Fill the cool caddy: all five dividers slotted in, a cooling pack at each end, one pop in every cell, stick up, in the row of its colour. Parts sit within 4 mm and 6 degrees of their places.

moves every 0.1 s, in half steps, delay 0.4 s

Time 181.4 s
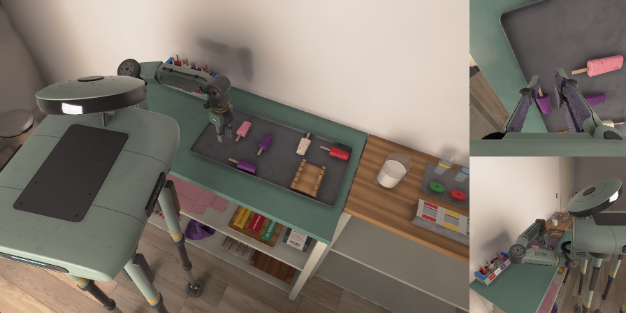C552 R495755465510599494557499582028e407705504

R504520496
R502510498
hold
hold
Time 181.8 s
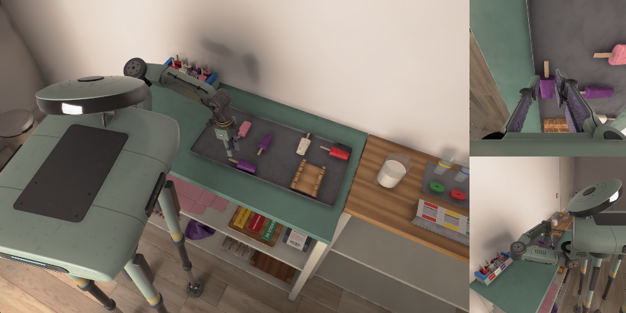C552 R501760454520598491541500591028e411704505

R500514500500500500490
R500528500
R500540500
R502542500
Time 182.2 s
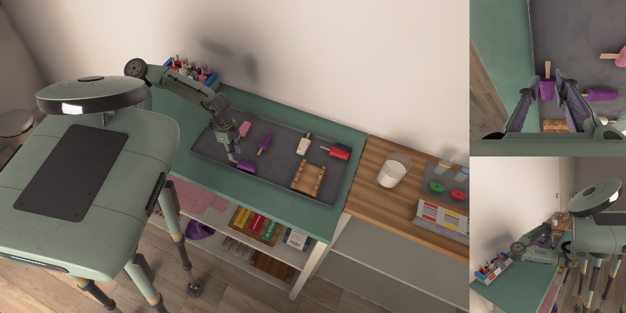C552 R502762454520597490541500591028e411705505

R500534500
R500522500e500500500
R500510500e498498500
Re498498500
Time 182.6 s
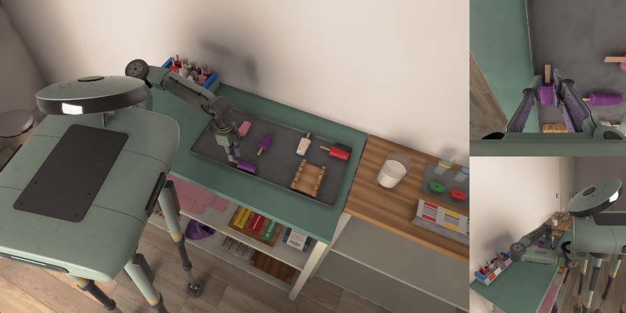C552 R502769454520597490541501591018e412708506

hold
R500500500502500498489
hold
R500500500500500500500
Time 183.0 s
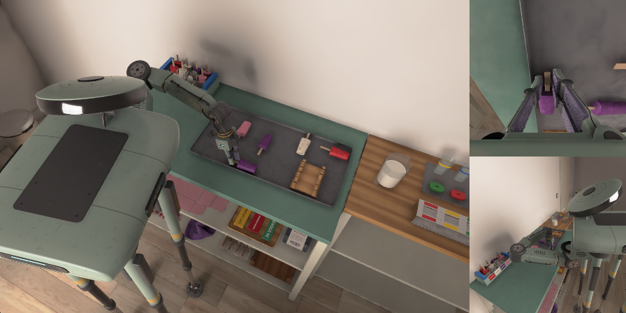C552 R502773454520597490541501591018e412709506

hold
hold
hold
R500500500500500500497
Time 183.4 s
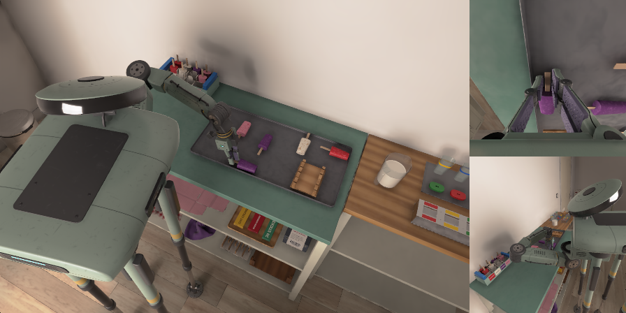C552 R502773454521597491541499591012e411708506

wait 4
R500484500
R498466506502502502500
R490442524504508508500
R479428544508516514500
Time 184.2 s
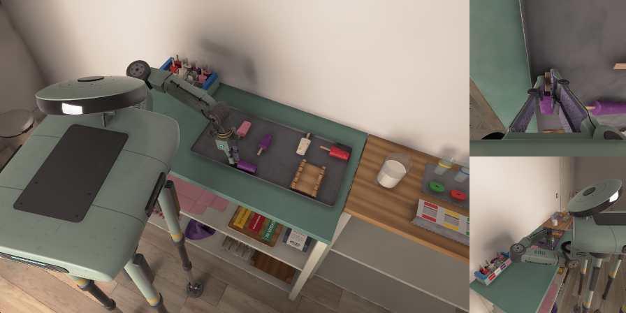C552 R502773454521597491541500591009e412709506

R467426572512528522500e496496498
R459438593518536530500e504502502
R453450609524540532500e498488496
R449458613528542532500e488458482
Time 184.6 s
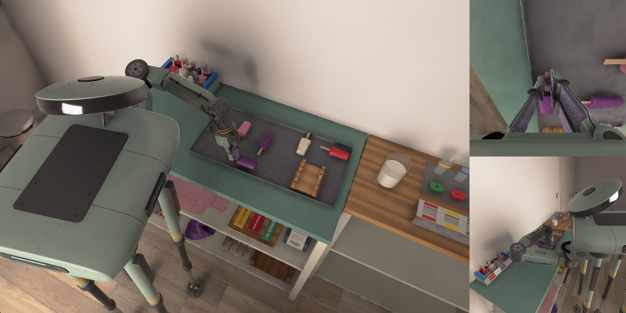C552 R501766456518598492543500590009e411706505

R447464617532544530500e480456480
R446466621536546528500e474468482
R448470621538546526500e466480486
R446470623540546524500e452484483
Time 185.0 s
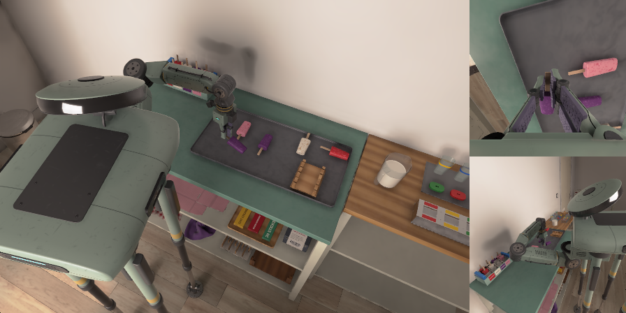C552 R493752475498600502564500577009e410705505

R446468623542546521500e436490479
R448468621544544517500e424496475
R448468625546546513500e410514475
R451468619544546509500e400534475
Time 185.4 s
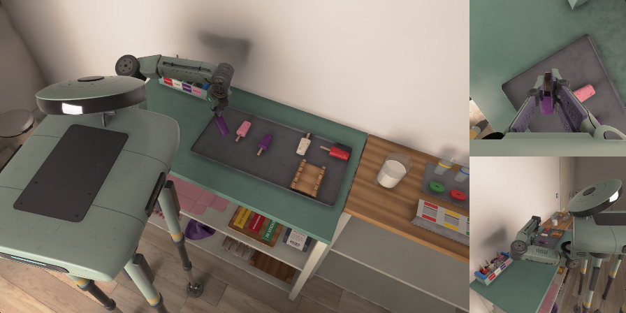C552 R482745500483594529585499552009e404698501

R451468619544546505500e390544465
R450466623546546501500e381552453
R450466621548546497500e381568445
R451468619546546495500e389584441
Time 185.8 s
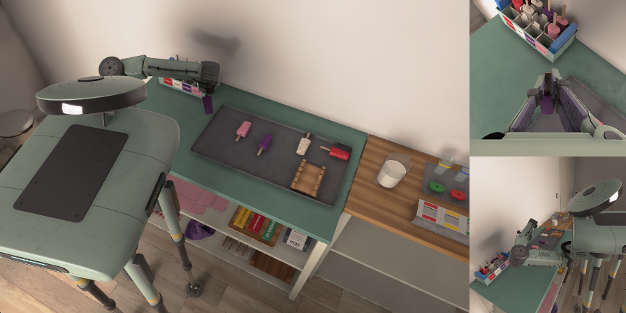C552 R471738526487579561598499521009e388698496

R455472609542544493500
R461478596536538490500
R469498570528528490500
R479518544520518492500
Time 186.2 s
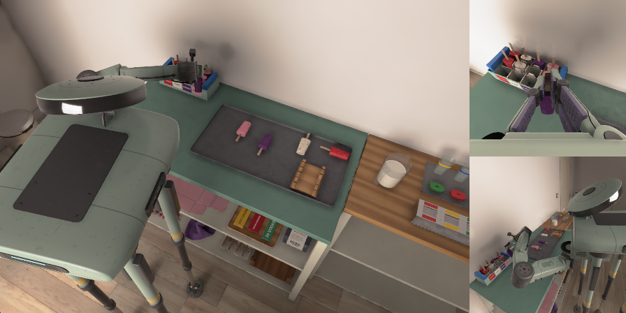C552 R460731551510555583599499488009e365709488

R490524520510510496500
R496522508
R500512500
hold
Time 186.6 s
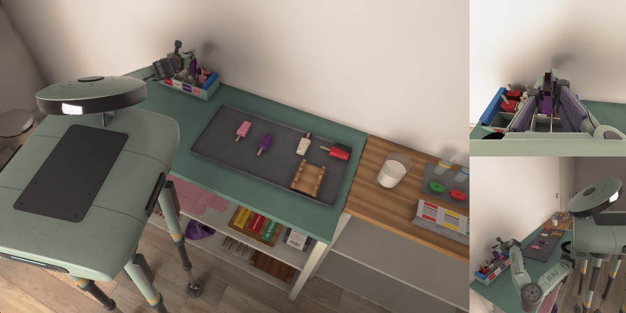C552 R452728572537531588592499461009e350730478

hold
hold
R500510500502500500500
R502522500
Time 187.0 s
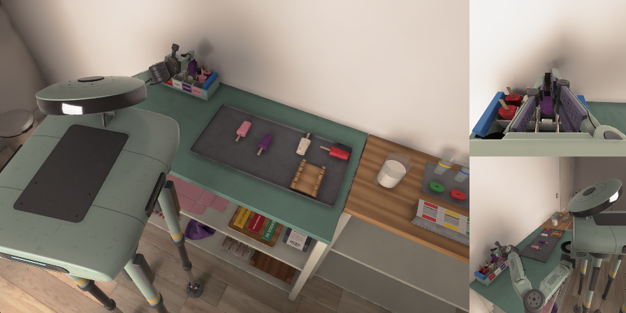C552 R451732574540528587591500458009e349733477

R502538500
R502550500500502500500
R502558500
R500558500
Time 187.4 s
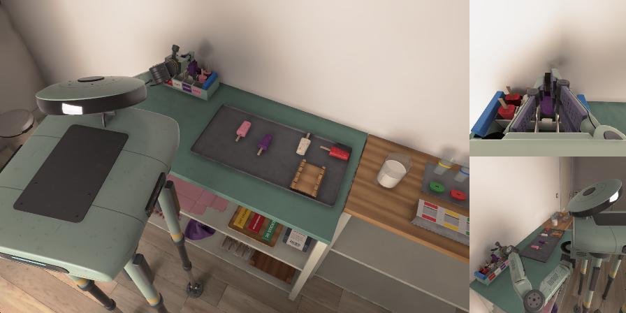C552 R451734574540527588591500458009e349736477

R500548500
R498536500
R500524500
R500516500
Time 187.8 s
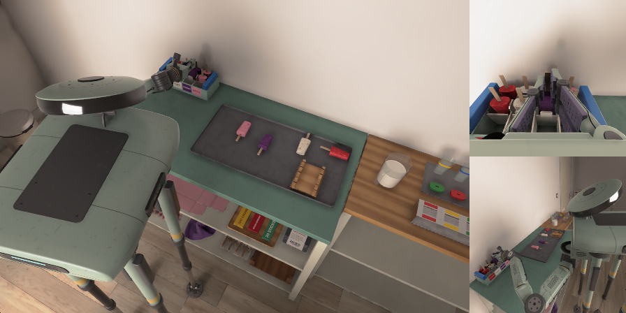C552 R451744574541527587591500457009e349742476

hold
hold
R500500500
hold
